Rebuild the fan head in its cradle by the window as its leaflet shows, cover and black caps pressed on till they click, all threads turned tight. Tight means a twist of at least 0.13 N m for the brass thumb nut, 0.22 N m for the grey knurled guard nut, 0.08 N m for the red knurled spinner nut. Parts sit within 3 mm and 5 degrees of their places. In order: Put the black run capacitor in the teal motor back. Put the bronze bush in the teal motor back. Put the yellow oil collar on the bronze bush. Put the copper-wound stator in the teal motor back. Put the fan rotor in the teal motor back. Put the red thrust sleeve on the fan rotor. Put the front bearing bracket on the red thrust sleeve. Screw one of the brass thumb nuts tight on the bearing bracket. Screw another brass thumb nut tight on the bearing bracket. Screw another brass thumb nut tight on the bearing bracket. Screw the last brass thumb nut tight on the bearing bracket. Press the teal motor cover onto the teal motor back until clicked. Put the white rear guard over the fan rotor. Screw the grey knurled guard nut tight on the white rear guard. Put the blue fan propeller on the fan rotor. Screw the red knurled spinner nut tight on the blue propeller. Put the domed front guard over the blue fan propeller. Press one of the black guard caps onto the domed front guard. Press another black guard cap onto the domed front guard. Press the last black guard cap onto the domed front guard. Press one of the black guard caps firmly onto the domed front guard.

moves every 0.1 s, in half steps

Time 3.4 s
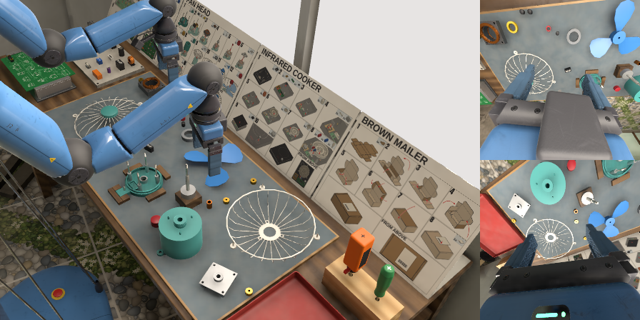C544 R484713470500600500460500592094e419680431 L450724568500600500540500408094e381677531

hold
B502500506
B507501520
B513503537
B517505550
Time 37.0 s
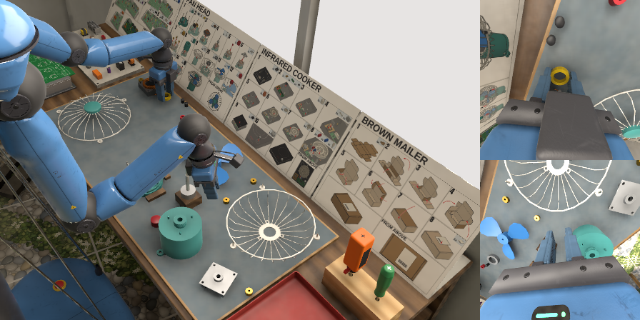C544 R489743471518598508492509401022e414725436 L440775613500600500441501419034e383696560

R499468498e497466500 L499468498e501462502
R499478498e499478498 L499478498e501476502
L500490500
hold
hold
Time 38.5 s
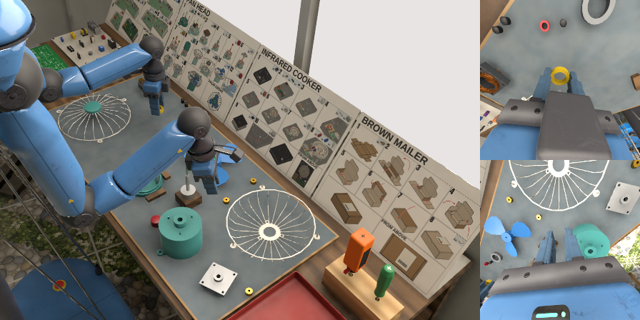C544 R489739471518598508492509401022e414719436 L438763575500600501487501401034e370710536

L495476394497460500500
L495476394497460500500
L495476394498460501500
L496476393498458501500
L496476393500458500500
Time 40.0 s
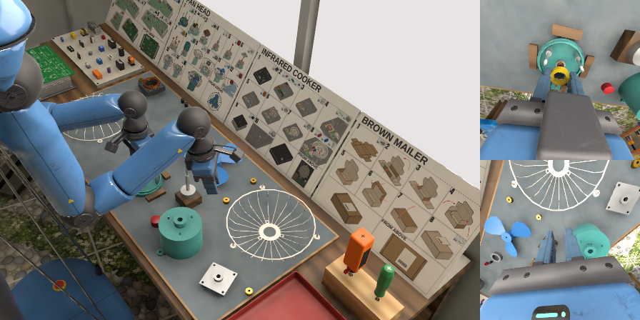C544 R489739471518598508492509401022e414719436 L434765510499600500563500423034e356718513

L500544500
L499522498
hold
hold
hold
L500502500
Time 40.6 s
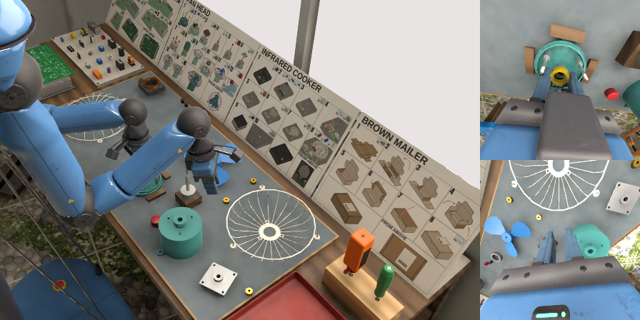C544 R488739471518598508492509401022e414719436 L434769510500600500563500423034e355718513

L500506500
L502508499
L502508499
L500508500
L500508500
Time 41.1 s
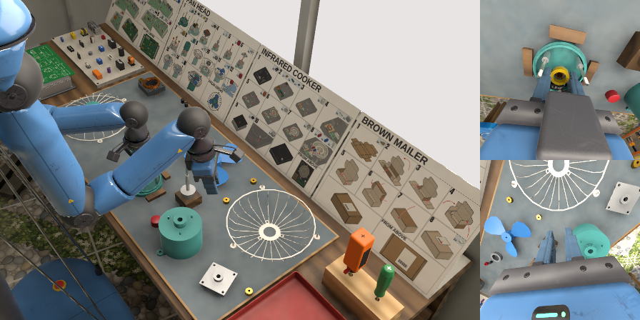C544 R489739471518598508492509401022e414719436 L434771510500600500563500423034e355718513

L500508500
L500508500
L500508500
L500510500
L500510500
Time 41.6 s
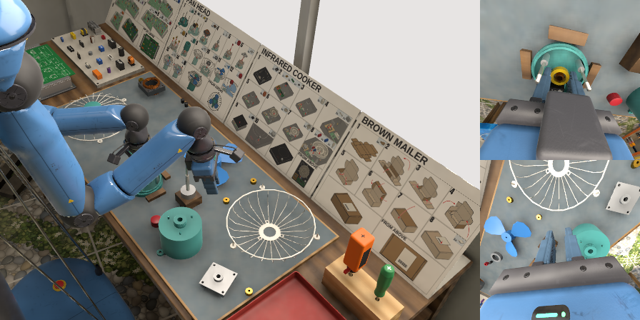C544 R489739471518598508492509401022e414719436 L435774510500600500563500423034e355718513

L498508501
L497508500
L499506498
L500504500
hold
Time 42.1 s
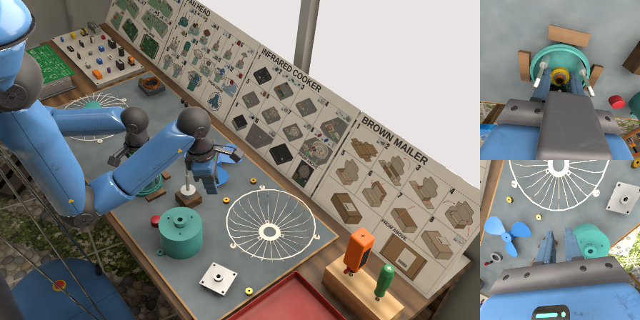C544 R488739471518598508492509401022e414719436 L434776510500600500563500423034e354718513

L500500500
hold
hold
L500500500500500500510
L500500500500500500506
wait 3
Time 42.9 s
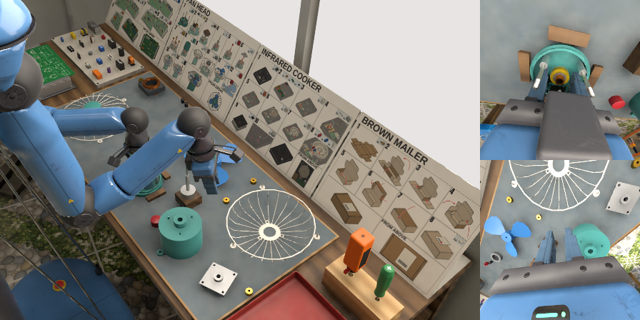C544 R489739471518598508492509401022e414719436 L434776510500600500563500423041e355718513

hold
L500484500
L500456500
L500428500
L500410500
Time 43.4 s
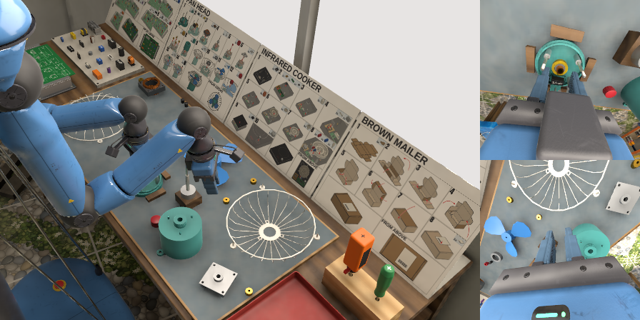C544 R489739471518598508492509401022e414719436 L434764510500600500563500423040e355718513

L500414503500500500500
L499432508500500497500
L500458526500494497540
L496482549500484500540
L493498572498474501540
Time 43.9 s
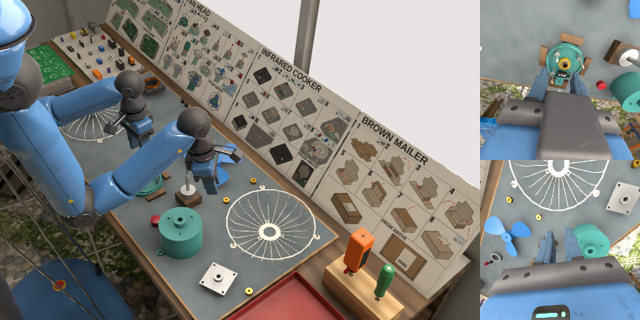C544 R489739471518598508492509401022e414719436 L434752518502600500570498428052e357718515

L491506592500466503540
L491508602501462504527
L490508603501460502500
L490508603501460502500
L490508603501460502500
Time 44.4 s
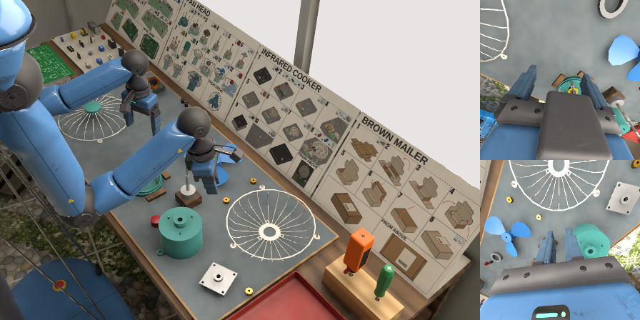C544 R489739471518598508492509401022e414719436 L432754546500600499591500458086e358717521

L491508604502460499500
L491510604502460499500
L493508603501462502500
L491508602501462502500
L491508602503460500500
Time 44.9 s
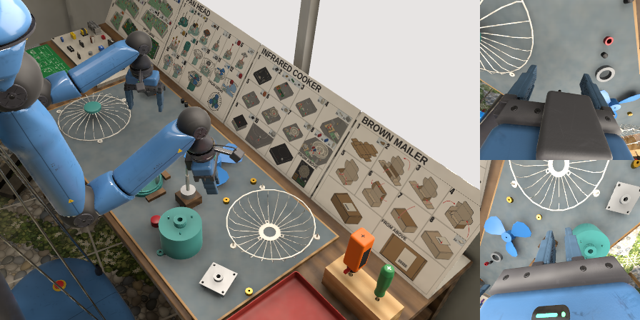C544 R489739471518598508492509401022e414719436 L430757574500600499600500495086e363714532

L492508602502460499500
L491508604502460499500
L490508603503460500500
L491506602503460500500
L493506603500462500500
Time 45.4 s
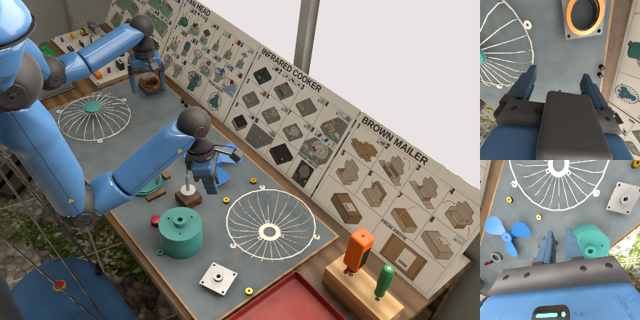C544 R488739471518598508492509401022e414719436 L427759603500600500594500533086e369707546

L493508603500462500500
L493508600502462499500
L492506583502468499500
L495502558503478500500
L498500532503488500500
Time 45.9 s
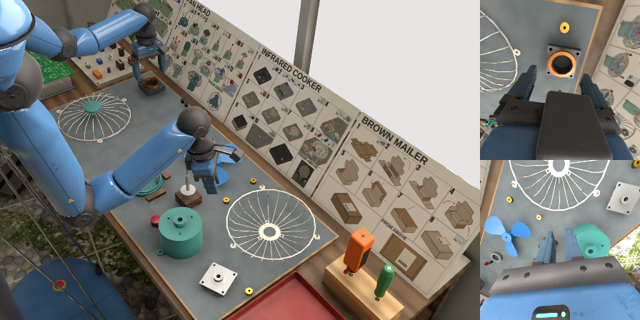C544 R488739471518598508492509401022e414719436 L426761625500600500581501558086e375694563

R499500498
L500498500500498500500
hold
L500500500
hold
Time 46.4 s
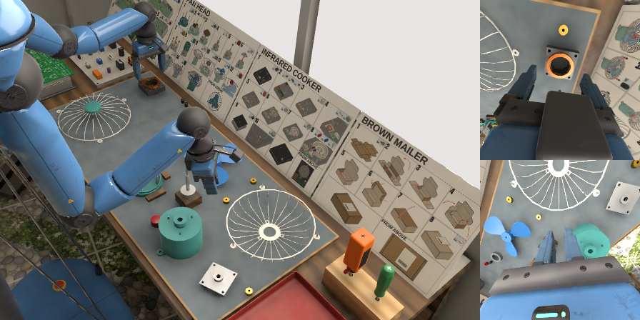C544 R488739471518598508492509401022e414719436 L426761626500600500580501560086e375693565

R500504500 L500504500
R500514500e500516500 L500514500e499516498
R499524498e500528500 L500524500e499530498
R500522500e501526502 L500522500e499528498
L500510500
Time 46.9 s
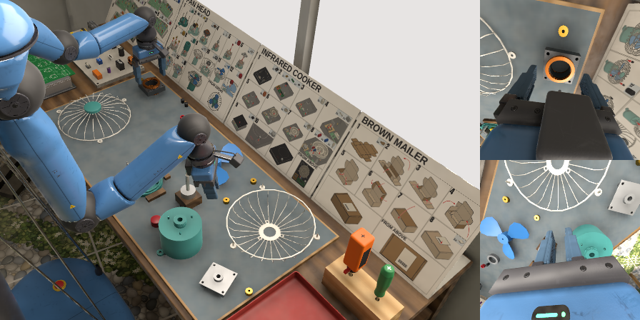C544 R488744471518598508492509401022e414724436 L426765626500600500580500560086e375698565

hold
hold
hold
hold
L502512499502500499500
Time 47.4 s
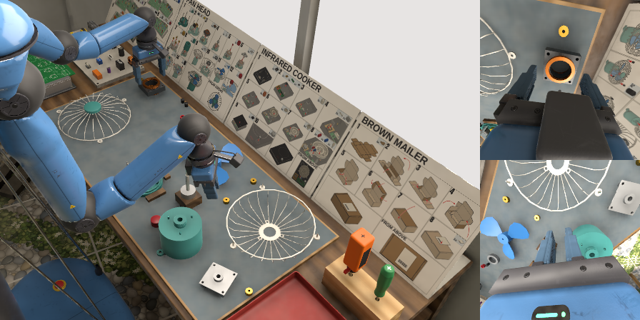C544 R488744471518598508492509401022e414724436 L426766626500600500580500560086e375698564

L502526499
L500536500
L501538502
L500532500
L500522500
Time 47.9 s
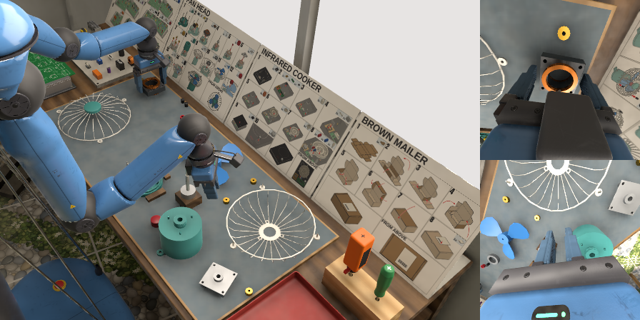C544 R488744471518598508492509401022e414724436 L426775626500600500580500560086e376696566

hold
L500502500
hold
L500500500500500500460
L500500500500500500460
L499500498500500500460
hold
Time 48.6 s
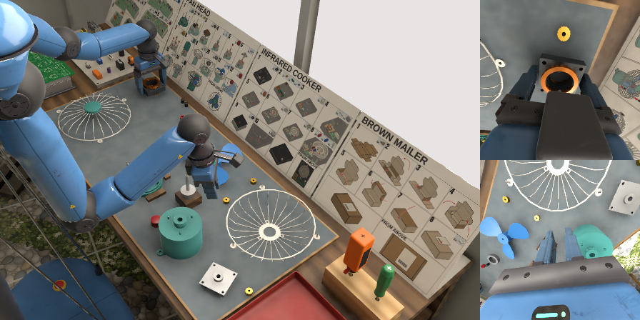C544 R488744471518598508492509401022e414724436 L426776625500600500580500560076e377695566

L500498500500500500460
L500498500500500500460
L500498500500500500490
L500498500500500500490
L500498500500500500490
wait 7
L501496502
hold
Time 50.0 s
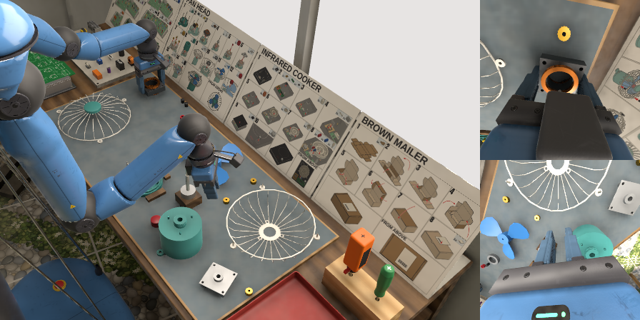C544 R488744471518598508492509401022e414724436 L426776626500600500580500560072e377695566

hold
hold
R499496498 L500492500
R499484498e499486498 L500482500e499486498
R499468498e499468498 L500466500e500466500
R499456498e500458500 L500450500e499460498
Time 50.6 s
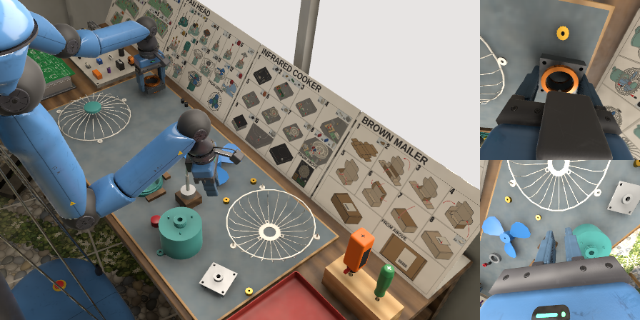C544 R489740471518598508492509401022e414721436 L426773626500600500580500560072e377692566

R499448498e504458502 L499438498e495466494
R499450498e504460502 L499442498e496466495
R499460498e500460500 L499454498e499462498
R499462498e499460498 L500458500e500460500
R499462498e499460498 L500456500e500460500
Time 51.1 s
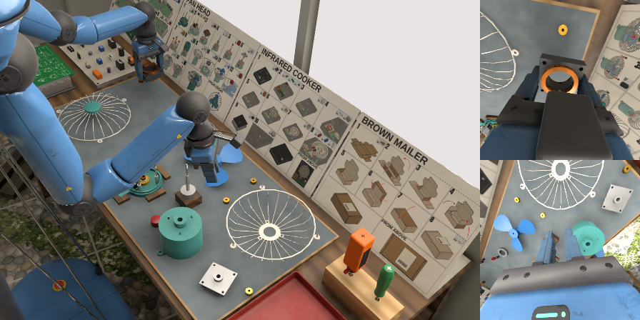C544 R488728471518598508492509401022e415709436 L426760626500600500580500560072e376682566

R500460497e499460498 L500456500e500460500
R500460497e500460500 L499456498e500460500
R499468498e496460498 L499462498e501458502
R499482498e492470496 L500478500e502466503
hold
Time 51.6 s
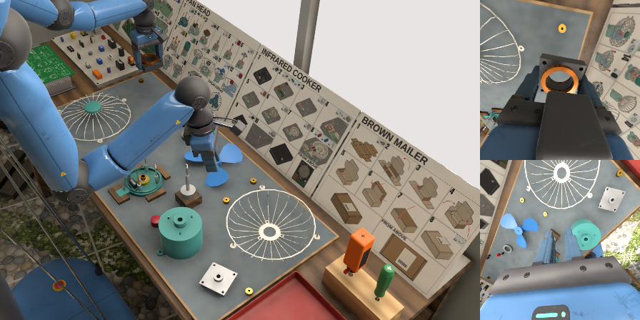C544 R488719471518598508492509401022e414699436 L426751626500600500580500560072e377670566

hold
L502494499
hold
hold
L501494482
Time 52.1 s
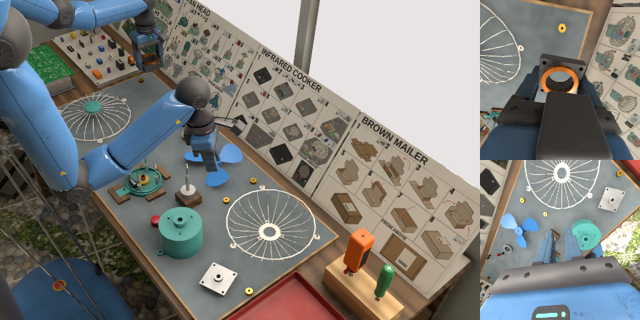C544 R489719471518598508492509401022e414699436 L426751626500600500580500560072e377670566

L502494455
L504496425
L508494407
L507494397
L507494397
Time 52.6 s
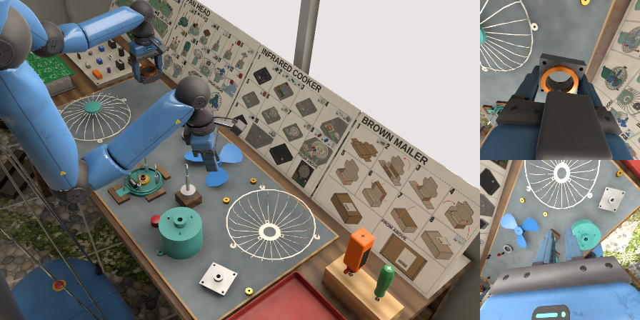C544 R489719471518598508492509401022e414699436 L427750606500600501580500560072e370685549

L508496398
L508496398
L508496398
L508496398
L509496398
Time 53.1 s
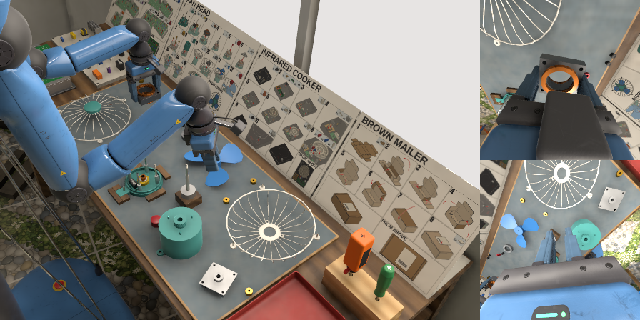C544 R489719471518598508492509401022e414699436 L429750577500600501580500560072e362693533

L509496396
L510496397
L509496398
L509496398500498500500
L509496398
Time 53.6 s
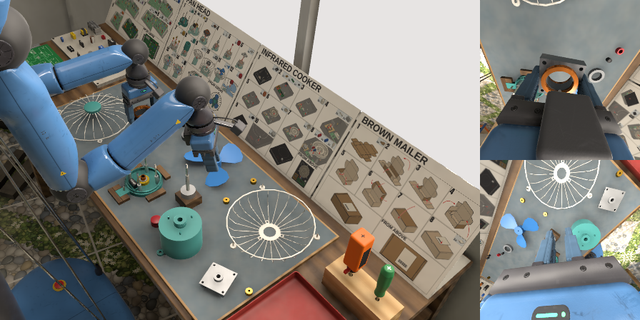C544 R489719471518598508492509401022e414699436 L431750549500600501580499560072e356697522

L509496398
L509494398
L509496398
L510496400
L510498410
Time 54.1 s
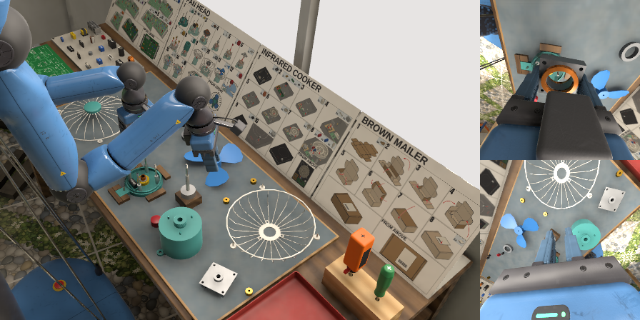C544 R489719471518598508492509401022e414699436 L433750521500600501580499560072e354698515

L508500427
L505508452
L503516478
L501514492
hold
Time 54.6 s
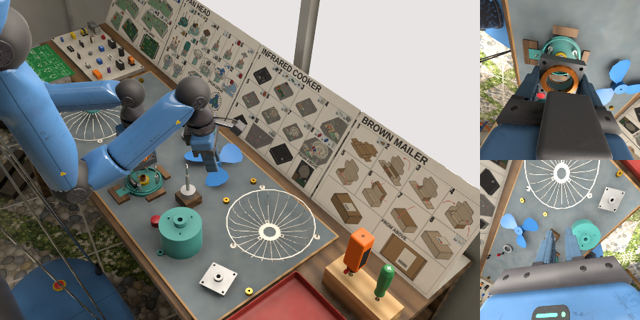C544 R489719471518598508492509401022e414699436 L434754509500600501580500560072e354698513

hold
hold
hold
L500498500500498500500
L501502502497496500500
L501504502497494500500
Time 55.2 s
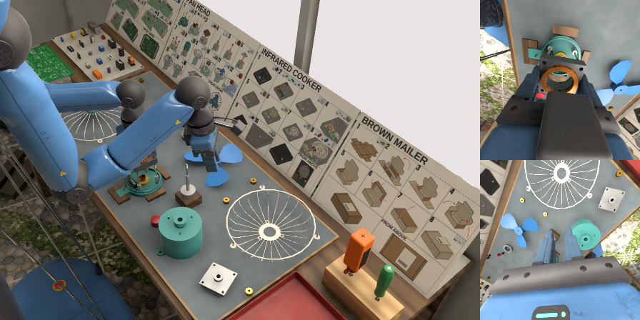C544 R489719471518598508492509401022e414699436 L435755509500600500579500561072e355698513

L500506500
L502506499
L502506499
L499506498
L497506500
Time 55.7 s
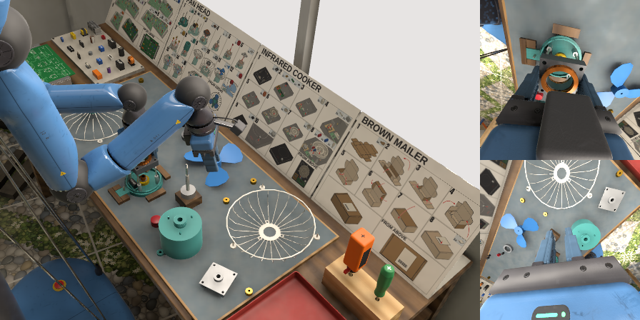C544 R489719471518598508492509401022e414699436 L435757509500600499578500563072e355698513

L500506500
L500506500
L500506500
L499506498
L499506498
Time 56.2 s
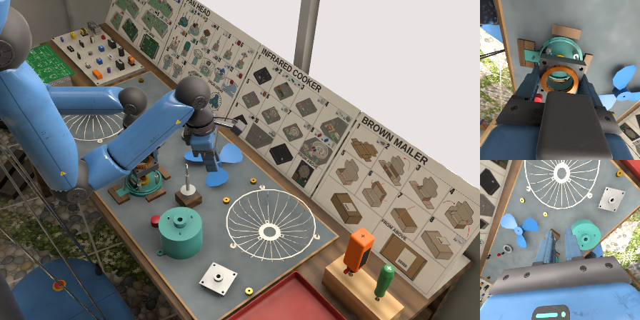C544 R489719471518598508492509401022e414699436 L435760509500600499578500563072e355698513

L500506500
L500506500
L500506500
L499506498
L499506498
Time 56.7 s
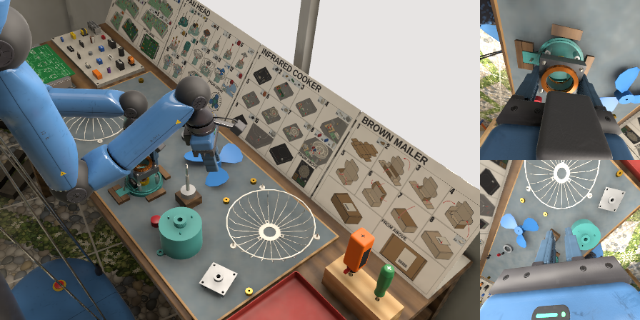C544 R489719471518598508492509401022e414699436 L435763509500600499578500563072e355698513

L500506500
L500506500
L500504500
L499506498
L500506500
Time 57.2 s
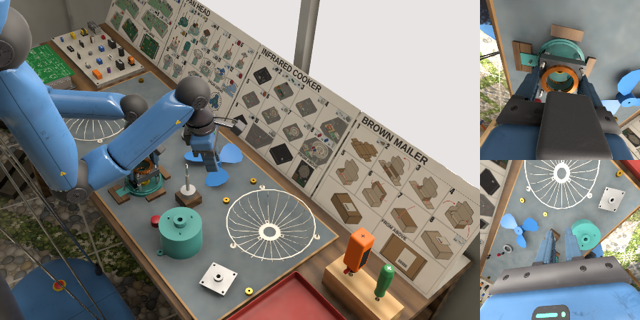C544 R489719471518598508492509401022e414699436 L435766509500600499578500563072e355698513

L500506500
L500504500
L499502498
L499500498
hold
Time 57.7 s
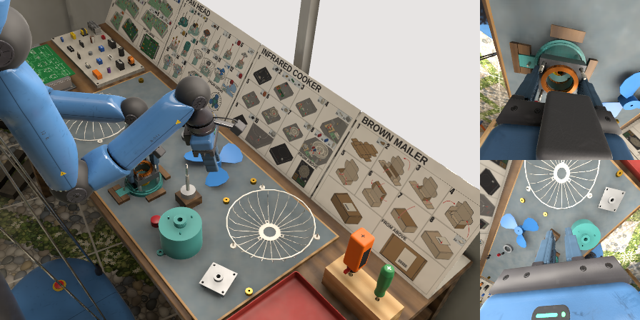C544 R489719471518598508492509401022e414699436 L435768509500600500578500563072e356697513

hold
L500500500500500500510
L500500500500500500508
hold
hold
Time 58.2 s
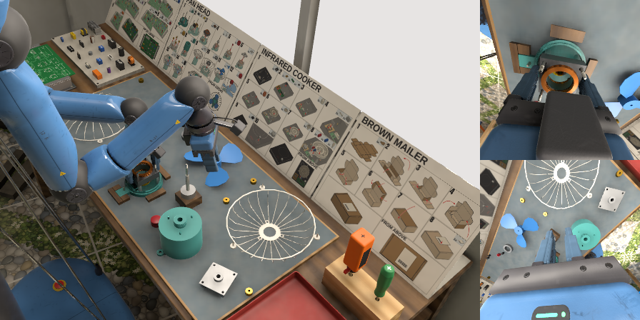C544 R488719471518598508492509401022e414699436 L435769509500600500578500563080e356697513

hold
hold
L497494500
L497468500
R495502504500502500506 L500444500
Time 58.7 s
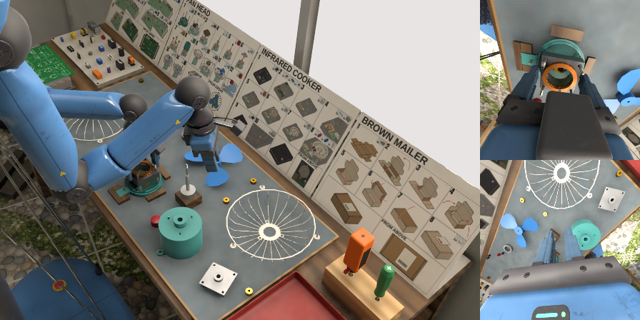C544 R488719471518598508492509401022e414699436 L435764509501600500578500563080e355698513

R481516521498502504500 L500432503
R463532540495502509500 L499432508
R450544556493502513500 L500450523
R443550566494502515500 L504470543
R441550567495502517500 L505484570498502501500
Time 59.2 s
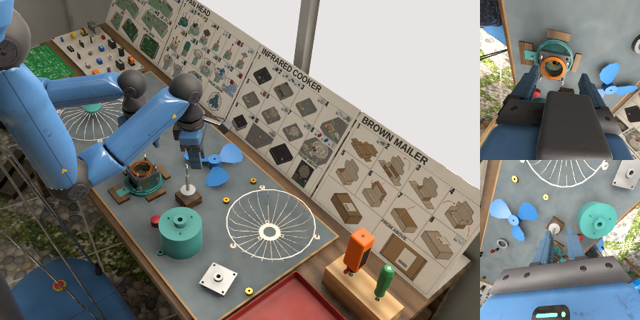C544 R476730484507600502489503401028e412699438 L435750517501600499578500563080e355698514

R446546561495502517500 L504492592500504503500
R461534544496500511500 L506494600501506502500
R479522525499500506500 L507492602502506499500
R490510510 L506492600502504499500
L506492600501504502500
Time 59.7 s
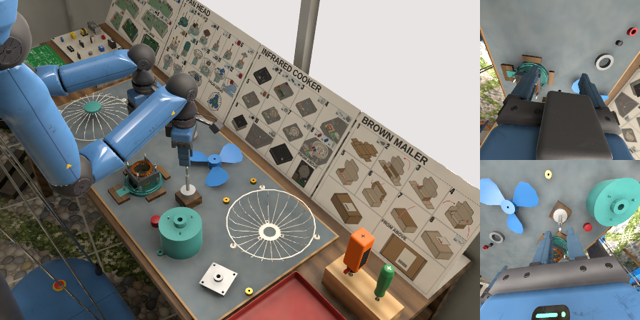C544 R469737493500600500489500401028e413699440 L437748544500600499581501559080e360696521

L506492600501504502500
L506492600502504499500
L506492603502506499500
L506492603
L506492600500504500500
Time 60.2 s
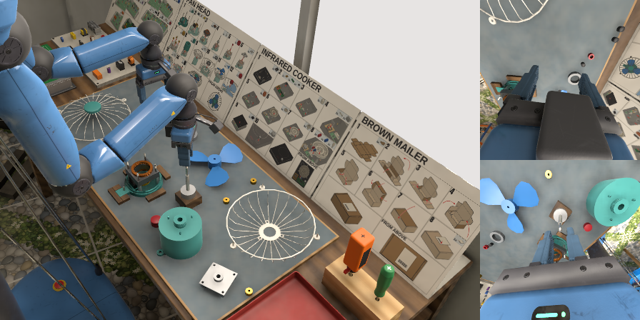C544 R469737493500600501489501401028e413699440 L439747573500600499583501555080e369691533

L506492600502506499500
L506492597
L504492589501504502500
L504494566
L502496542502502499500
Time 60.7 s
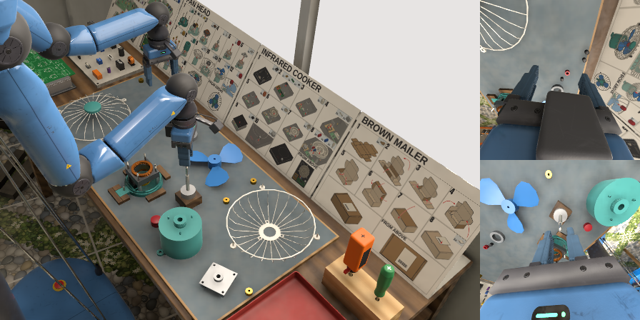C544 R469737493500600501489501401028e413699440 L441745596499600499585501552080e377682547

L501496517
L501496504
hold
hold
hold
hold
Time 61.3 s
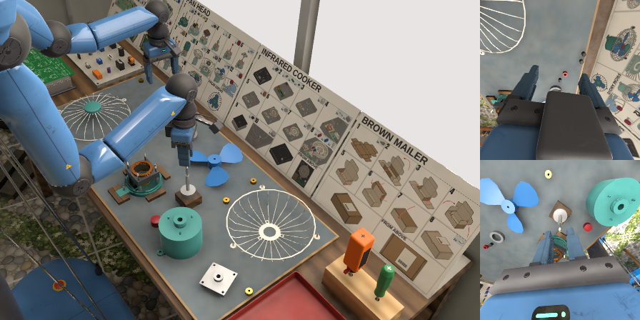C544 R469737493500600501489501401028e413699440 L441745597500600500586500552080e378681548

L500502497
hold
hold
R500502500
R500518500
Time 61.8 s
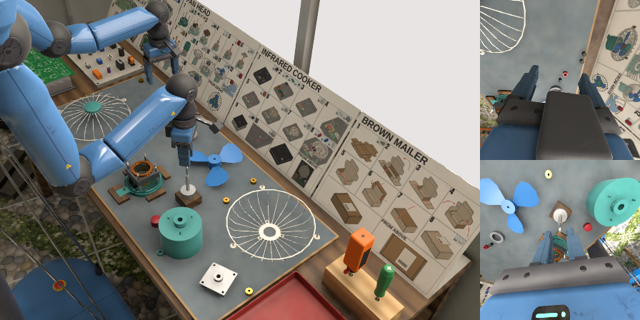C544 R469737493500600501489501401028e413699440 L441745597500600500586500552080e378681548

R500536497498500501500
R500548497
R500552500
R500554500
R499554498
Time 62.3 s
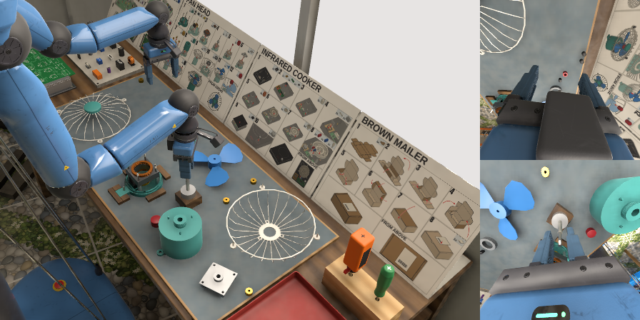C544 R469750493499600500489500401028e411699439 L441745597500600500586500552080e378681548

R499546498
R500534500
R500518500
hold
R500500500
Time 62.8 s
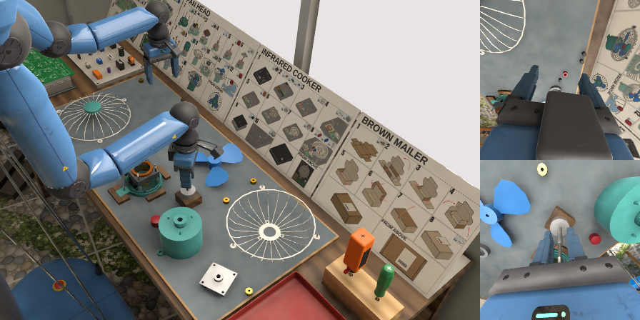C544 R469758493500600500489500401028e411699439 L441745597500600500586500552080e378681548

R500500500500500500472
hold
hold
hold
hold
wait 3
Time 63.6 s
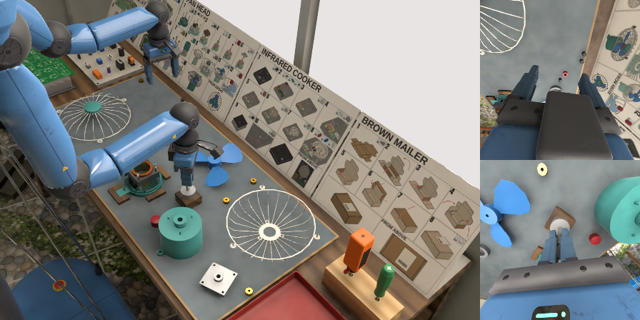C544 R469758493500600500489500401009e411699439 L441745597500600500586500552080e378681548

R500468500
R498438501
R494424502
R488424504
R470438514
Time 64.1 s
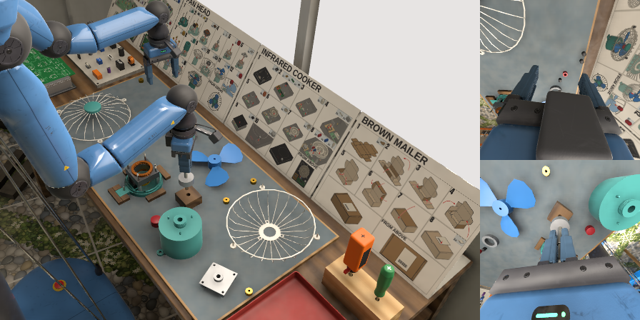C544 R468743493500600500489500401009e411699439 L441745597500600500586500552080e378681548

R449456526
R428466535502500499500
R414468540503500498500
R416474539503498498500
R426480536506498498500
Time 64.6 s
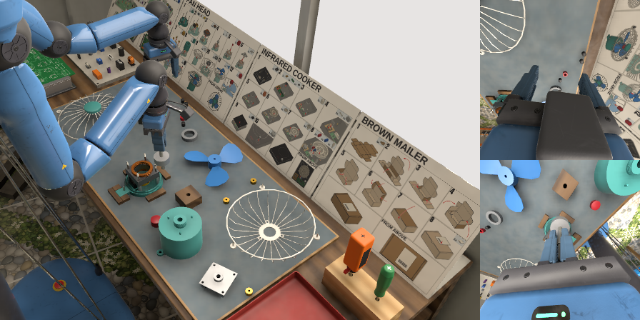C544 R449733503502600501489501401009e407700438 L441745597500600500586500552080e378681548

R441496529503500500500
R455514521497500502500
R458538518495500504500
R463556517497500502500
R476554509
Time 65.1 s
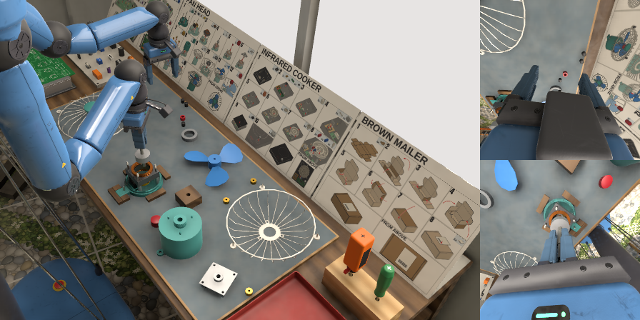C544 R436741509501600500489500401009e405700437 L441745597500600500586500552080e378681548

R490538503
R497520500
hold
hold
hold
